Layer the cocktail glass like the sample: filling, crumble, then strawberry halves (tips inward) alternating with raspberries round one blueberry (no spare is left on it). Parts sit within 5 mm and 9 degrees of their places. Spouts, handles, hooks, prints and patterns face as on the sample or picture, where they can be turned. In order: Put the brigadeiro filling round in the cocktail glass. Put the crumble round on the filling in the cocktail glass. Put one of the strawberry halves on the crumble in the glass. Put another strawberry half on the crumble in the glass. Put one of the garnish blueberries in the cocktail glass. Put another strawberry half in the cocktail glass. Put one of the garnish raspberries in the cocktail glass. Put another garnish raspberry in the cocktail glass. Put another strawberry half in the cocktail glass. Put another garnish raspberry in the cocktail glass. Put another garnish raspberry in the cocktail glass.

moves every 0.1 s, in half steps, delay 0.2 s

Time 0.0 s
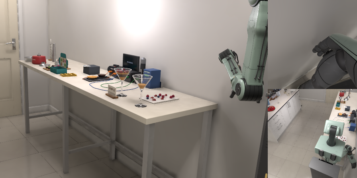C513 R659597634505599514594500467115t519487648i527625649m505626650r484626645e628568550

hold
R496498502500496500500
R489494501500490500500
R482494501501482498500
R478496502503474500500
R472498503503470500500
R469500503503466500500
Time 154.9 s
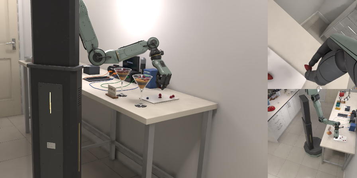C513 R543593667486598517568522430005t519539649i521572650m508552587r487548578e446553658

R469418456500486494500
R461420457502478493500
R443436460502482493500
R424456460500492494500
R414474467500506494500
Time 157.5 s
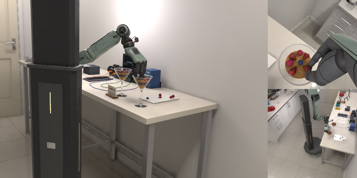C513 R507576645498598519568515428006t519538649i521573650m508552587r487548578e411560650

Ri499501500m500500502
Rr500500501
hold
R500498500t501499499i500502500
R500488500t500498499i499503500
R501474501t500498500i500503500
R512462508500496500500
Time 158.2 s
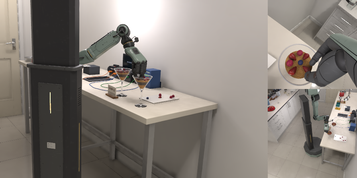C513 R507575645498598519568515428010t520536649i521576650m508552590r487548579e411560650

R527458519499492499500
R552468540497488497500
R570482558497484497500
R580498568493486501500
R578512572487492504500
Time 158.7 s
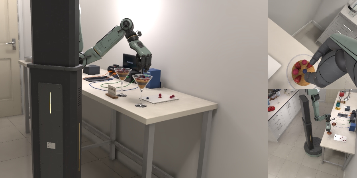C513 R516566652499598517573513433013t519534649i521578650m508552590r487548579e421559651

R569524575481502506500
R561534572478510509500
R551538567478512511500
R540540560479512513500
R536542556482512513500
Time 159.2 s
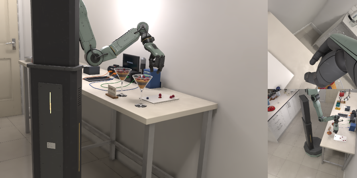C513 R535572670491600502573507432013t519534649i521578650m508552590r487548579e441554660

R531542553484512512500
R527542551485510510500
R522544555488504508500
R521546556490502506500
R518548559490498504500
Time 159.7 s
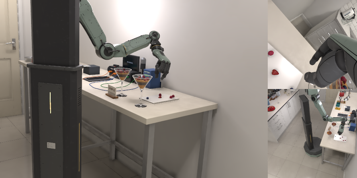C513 R543583685479597486564504424013t519534649i521578650m508552590r487548579e457546674

R515552562491494502500
R511556560494492502500
R510558556496490501500
R507558544497492500500
R503554527499494499500
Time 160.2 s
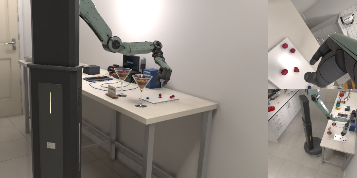C513 R547598701475594477567500426013t519534649i521578650m508552590r487548579e466536686

R501544510
R500522503
hold
hold
hold
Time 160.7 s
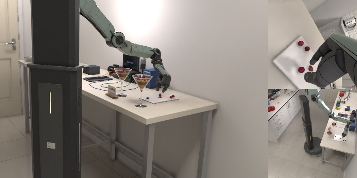C513 R548608706476594474570498429013t519534649i521578650m508552590r487548579e470529692

R500516500
R500530500
R500530500
R501524501
R500514500
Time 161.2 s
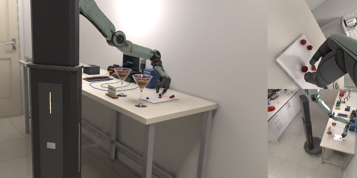C513 R548613706476594474570498429013t519534649i521578650m508552590r487548579e471528693

hold
hold
Rt500505500i500497500
Rt500506500i500496500
Rt500506500i500496500
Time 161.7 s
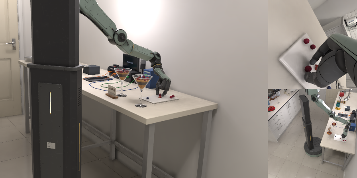C513 R548615706476594475570498429012t519534649i521578650m508552590r487548579e473526694

Rt500505500i500496500
Rt500505500i500496500
Rt500500499i500498500
Rt500501499i500499499m500500499
Rr500500499
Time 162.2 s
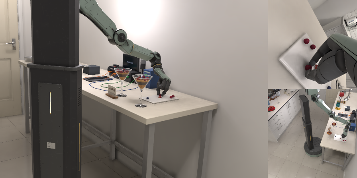C513 R548615706476594475570498429003t519541649i521573650m508552590r487548579e473526694

R500498500m500500498
R500492500
R500484500r500500499
R500478500
R500474500
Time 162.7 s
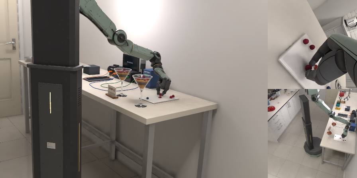C513 R548614706476594475570498429003t519541648i521573650m508552588r487548579e472526694

R497472500500500500500
R500478500
R500490500
hold
hold
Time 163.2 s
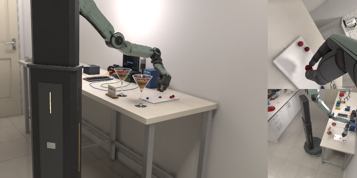C513 R548608706477594475570498429003t519541648i521573650m508552588r487548578e469530692

hold
R497484497500496500500
R495468497500490500500t501501500
R492466494500484500500
R486470491500478500500
R484472488500472500500
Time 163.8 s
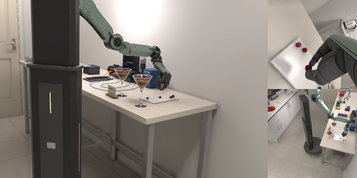C513 R548604706477594474573498431003t519541648i521573650m508552588r487548578e466533690

R482472486500468500500t500501500
R481470485500466500500
R480470480499464501500
R480470480499464501500
R478472482500464500500
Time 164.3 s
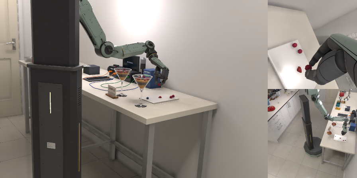C513 R544596703485594469588498453003t520541649i521573650m508552588r487548578e453545681

R477472480500464500500
R476470476500464500500
R475470474500464500500
R475470474500464500500
R472468471500464500500
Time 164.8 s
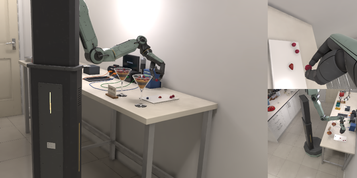C513 R538587697497594466599498486003t520541649i521573650m508552588r487548578e440553670

R466468468500464500500
R464468463499464501500
R461466460499464501500
R460466455500466500500
R460470452500466500500
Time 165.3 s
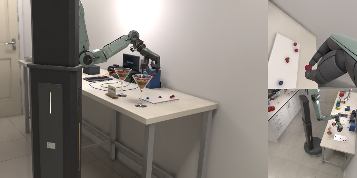C513 R530578688509594467598498522003t520541649i521573650m508552588r487548578e427558659

R459472451500464503500
R462474451500464503500
R465480451500464500500
R467484451500464500500
R470486454499464501500
